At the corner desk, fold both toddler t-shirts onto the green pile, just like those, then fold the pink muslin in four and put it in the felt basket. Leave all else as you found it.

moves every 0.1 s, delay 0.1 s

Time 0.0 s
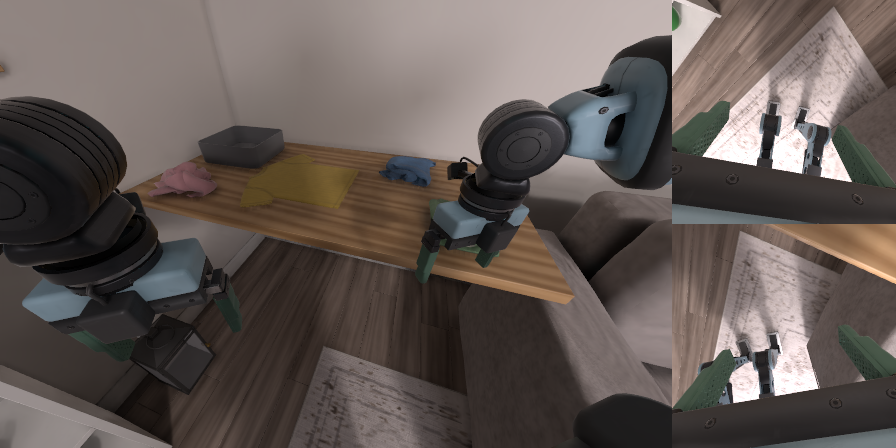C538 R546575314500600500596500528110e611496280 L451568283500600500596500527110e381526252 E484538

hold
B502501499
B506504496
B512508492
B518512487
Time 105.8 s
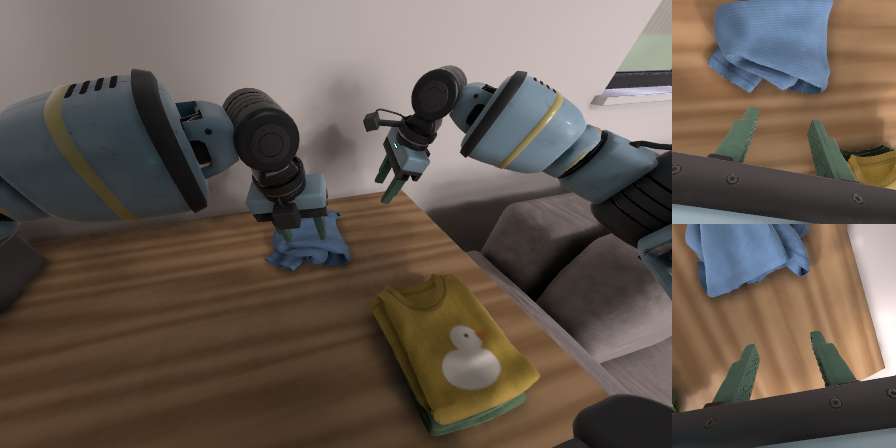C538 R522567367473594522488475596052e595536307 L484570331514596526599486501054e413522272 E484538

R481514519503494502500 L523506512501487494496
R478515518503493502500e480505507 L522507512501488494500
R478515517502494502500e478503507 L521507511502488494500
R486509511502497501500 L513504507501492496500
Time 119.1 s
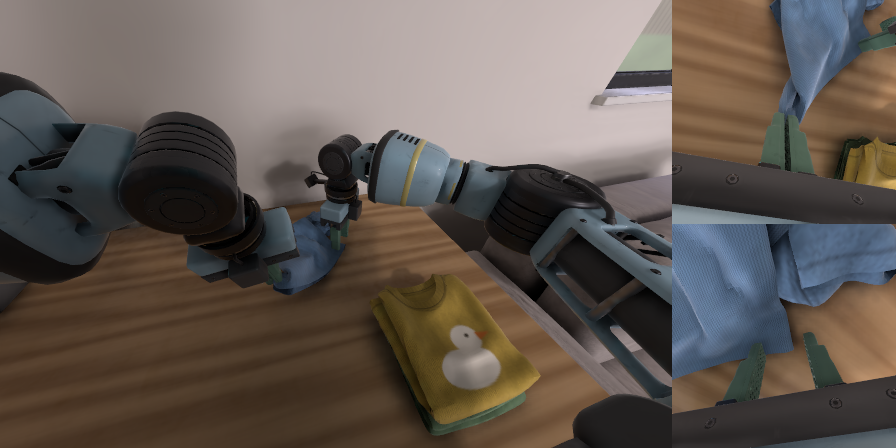C538 R499597356500600500540500592042e564544314 L472571308508595530596484525002e397516262 E484538

R500509500
R500508500
hold
R500503500
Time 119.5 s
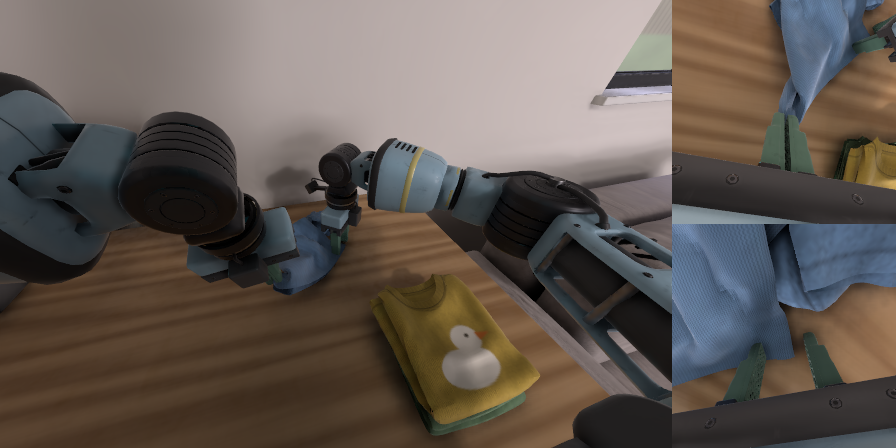C538 R499601356500600500540500592042e564546314 L472571308508595530596484525002e397516262 E484538

hold
hold
R499503498500501500493
R498503496500501500487
R498503496
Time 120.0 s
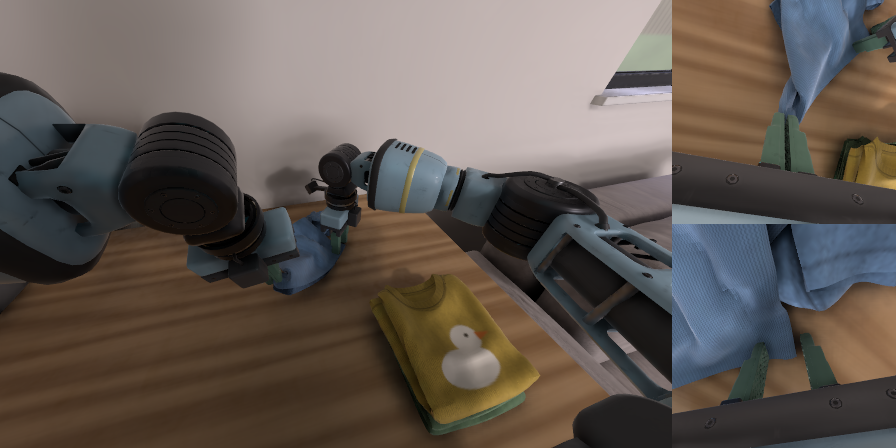C538 R499601355500600500540500592030e564546315 L472571308508595530596484525002e397516262 E484538

R499503496500500500490
R498503495500499500490
R499503496500500500494
R499503496500500500500
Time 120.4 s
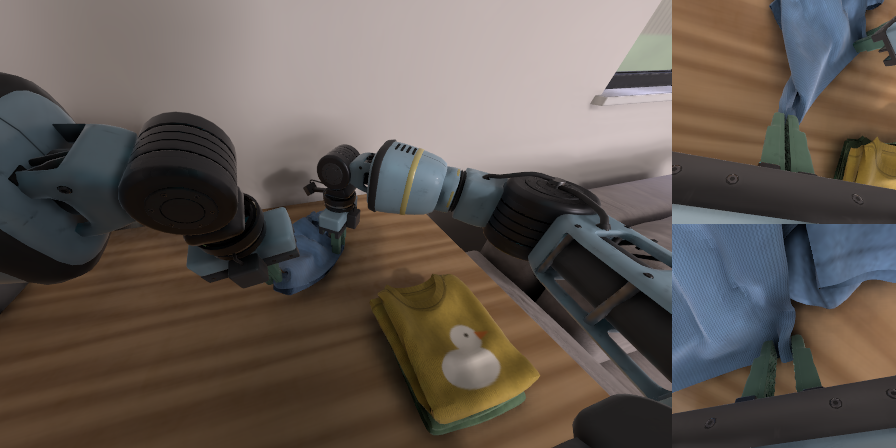C538 R498601353500600500540500592013e564546314 L472571308508595530596484525002e397516262 E484538

R499503497500500500495
R499503497
R499503498
hold
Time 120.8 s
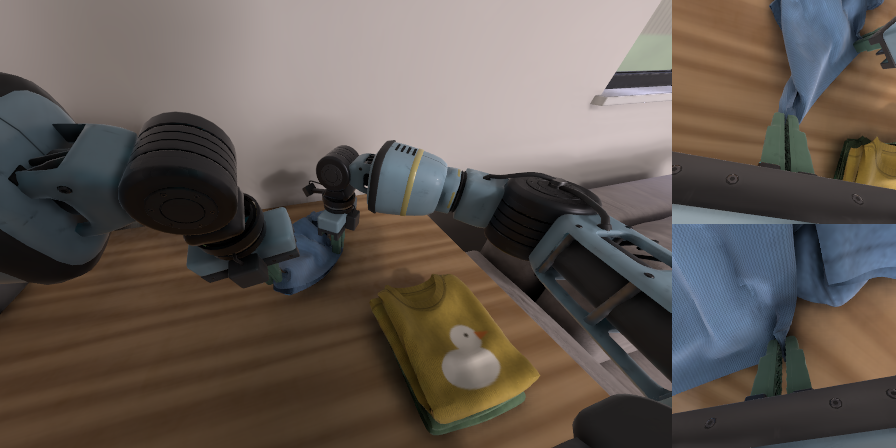C538 R498601352500600500540500591007e565546314 L472571308508595530596484525002e397516262 E484538

hold
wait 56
R497490498500506504500 L488494506501497497500
R494476498501512508500e510489500 L476488511502495494500
R493467499501515509495 L471484513502494492500
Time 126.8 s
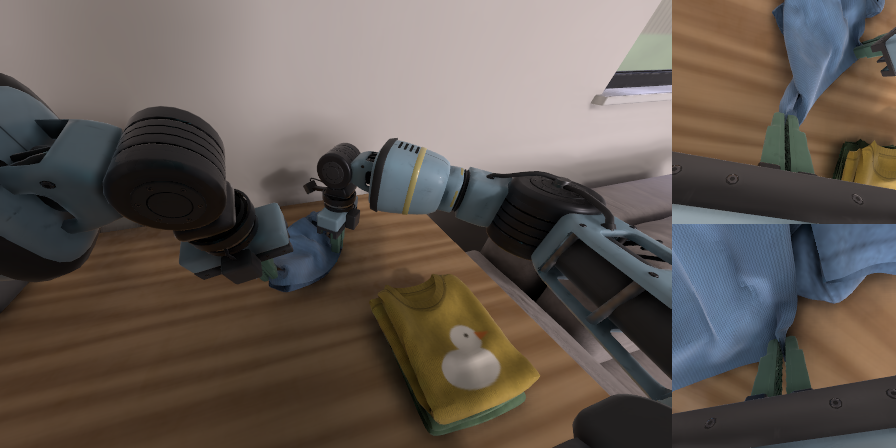C538 R497598352496600500546502589006e565545314 L469569309510595531594481527002e395517261 E484538

R495466498501515509500 L473484512503494492500
R495468499500514510500 L475483512503494492500
R496467500500514510500 L476482512502494493500e483499483
R495467499501515509500 L477481512502494493500
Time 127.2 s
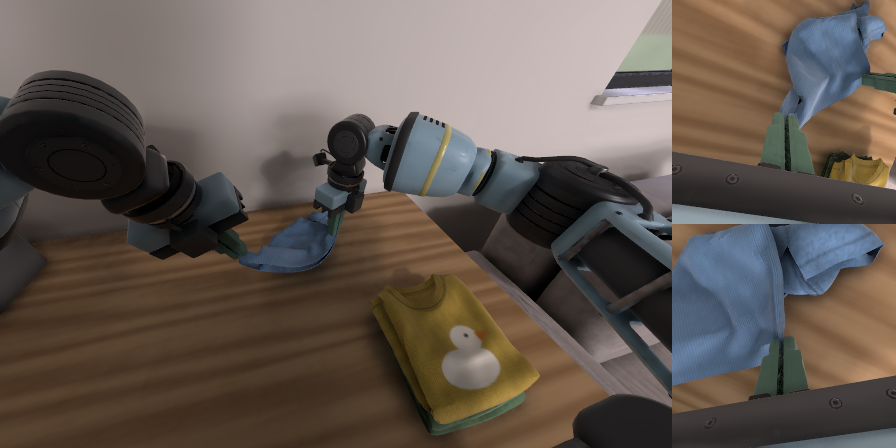C538 R494584351482598504564508577003e571541314 L457562314518592536589469534002e385519253 E484538

R496466499501515509500 L480480511503494493500
R497466499500515510500e512486497 L482479510503494492500
R498465500500515510500e511487497 L485478510503494492500
R498465500498514509500e508490497 L488477510502494492500
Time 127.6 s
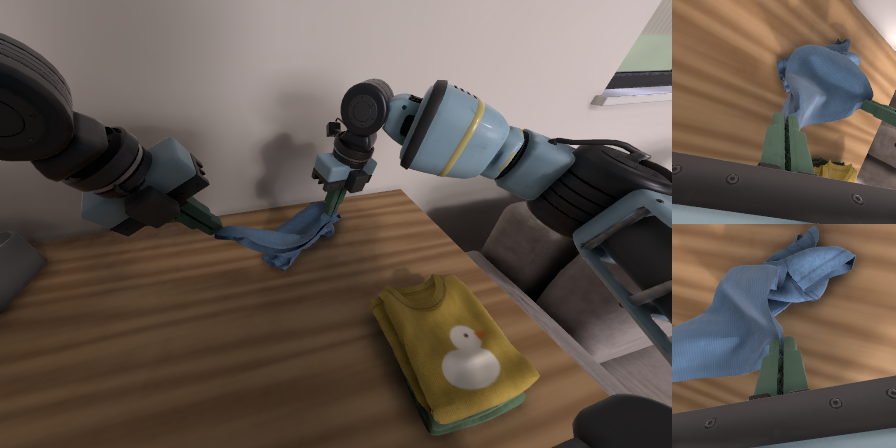C538 R493569351470595510578518561003e576536313 L449553319525588541581458541002e379519247 E484538

R498465500495513510500e505491498 L489477510501494492500
R499464500493513510500e503489498 L489476510501495492500
R499465500493513510500e503489498 L490475510501495492500
R498463499493513511500 L491473509501494492500
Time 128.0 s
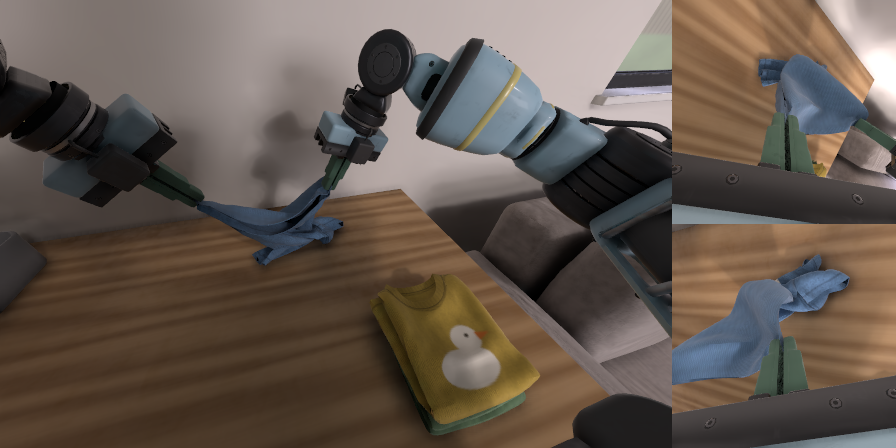C538 R492554351459591511584533542003e578531312 L444542323532584545572448546002e377519244 E484538

R499465500493513510500 L491474509501494492500
R499463500494513510500 L491471509501494492500
R498463499494513510500 L491471509501494492500
R499462500493513511500 L492470508501495492500
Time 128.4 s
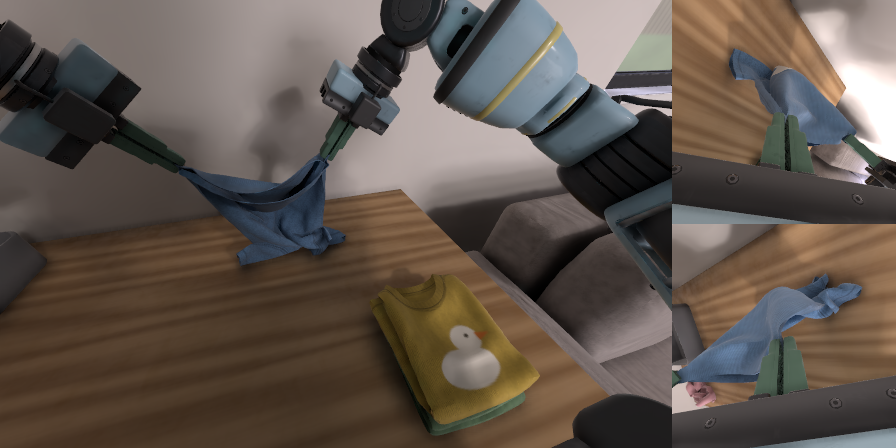C538 R491538351448584512584549521003e580527311 L441530327537579549561439551002e377517243 E484538

R499462500493513511500e502486496 L493469508501495492500e503491499
R499463500493513510500 L493468508502494492500e504489499
R500461500494513510500 L494467507502494492500e505489500
R499462500494513510500 L494467507501494492500
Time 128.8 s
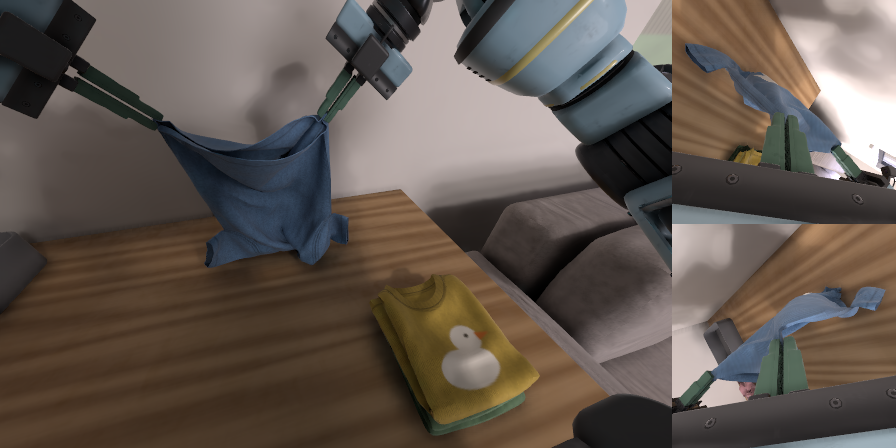C538 R491521351438577514578563499003e580521309 L437517330542573554549432554002e378514243 E484538

R499461500494513510500 L495465507501494492500
R499461500493513510500 L496464506501494492500
R500460500493513511500 L497463505501495492500
R500460500494513511500 L497462505502495491500
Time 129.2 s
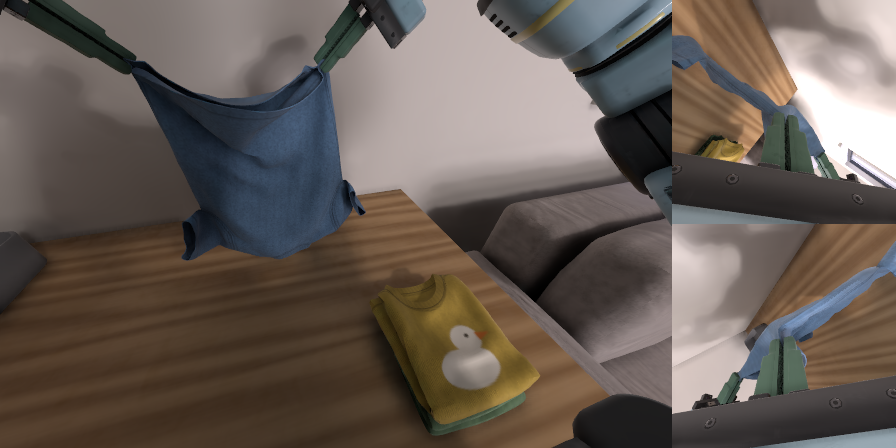C538 R491504351430569520565573478003e579515307 L435501333546567558536426557002e382509244 E484538

R500462500494512510500e498482493 L498465504502494492500e510492507
R500476500496508506500 L499478503501496495500e507496505
L500493501
hold
